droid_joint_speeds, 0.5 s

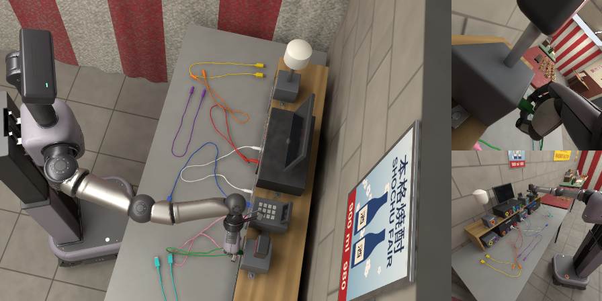R joints 83 41 109 38 33 101 -74, 574 -483 225, 10 -13 -99, -41 -91 8, 3, tips 13 28 90, 15 50 92, 5 38 52, -9 37 47. Torso joints 792. Base. Camera 358 -803 1816, 15 40 -91, 98 -21 7

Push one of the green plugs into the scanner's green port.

[0.02, -0.04, 0.03, -0.13, 0.04, -0.07, -0.06, 1.00, 0.000, 0.000, 0.000, 0.000, 0.000, 0.000, 0.000, 0.000, 0.000, 0.000, 0.000, 0.000, 0.000, 0.000, 0.000, 0.002]
